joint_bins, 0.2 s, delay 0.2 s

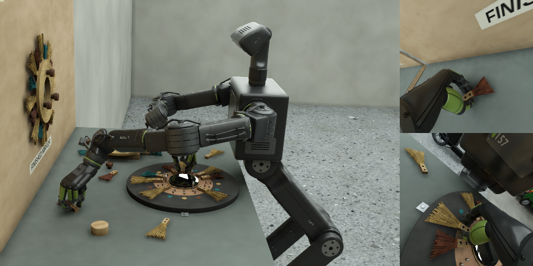R joints 74 11 -83 101 113 -96 -87, 271 18 875, 0 0 -100, -100 1 0, 11, tips 15 33 124, 24 59 125, 7 59 125, -10 43 55, -22 42 51. L joints 92 40 -106 80 56 -71 90, 621 305 858, 0 0 -100, -77 -64 0, 20, tips 15 -29 124, 23 -64 125, 6 -65 125, -10 -41 66, -21 -39 59. Torso joints 365. Base. Camera 357 1741 1580, -8 -95 -31, -100 6 6

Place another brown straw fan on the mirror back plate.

128 128 128 128 128 128 128 0 128 128 128 128 128 128 128 128 128 128 128 128 128 128 128 128 128 128 128 128 128 128 55 128 128 128 128 128 128 128 128 128 128 128 128 128 128 128 128 128 128 128
